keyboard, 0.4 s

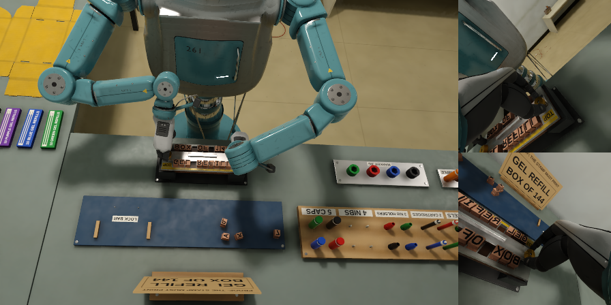R -98 932 468, 0 100 0, -16 0 -99, 10, tips 15 29 125, 16 63 126, 7 45 63. L 119 931 470, 0 100 0, -2 0 -100, 9, tips 16 -29 124, 15 -63 125, 7 -45 63. Base. Camera 1017, 9 89 46, 100 -10 0

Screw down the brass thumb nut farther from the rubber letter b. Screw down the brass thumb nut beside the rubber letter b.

R> d1 r12 s1 q33 z6 thumb 0 -5 0 index 0 6 0 middle 0 0 1 L> a1 r12 q33 z4 thumb 0 5 0 index 0 -3 0 middle 0 1 3
